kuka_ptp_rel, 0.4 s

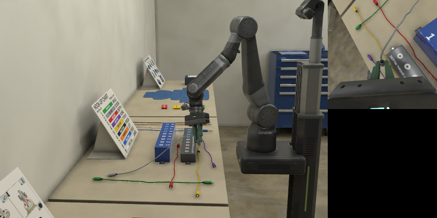R joints -19 22 109 36 49 -63, 374 158 902, -6 45 -89, 83 -47 -29, 13. Torso joints 406. Base. Camera 376 1846 1487, 9 -96 -25, -100 -8 -2

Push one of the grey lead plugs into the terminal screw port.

PTP_REL {A1 20.86, A2 -6.99, A3 13.57, A4 32.53, A5 -20.06, A6 -35.76}
GRIP(0.0)
